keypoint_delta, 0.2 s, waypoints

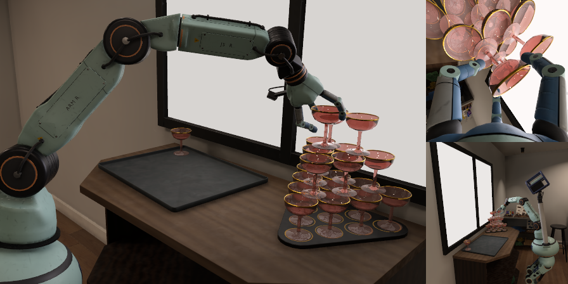R 292 253 1114, 54 76 35, 64 -64 41, 79, tips 0 -32 147, 48 27 148, -48 26 148. Base. Camera 581, 0 28 96, 100 -2 0

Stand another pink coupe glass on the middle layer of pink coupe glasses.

R502503502509491505490509493t500500500i493499500m507499500
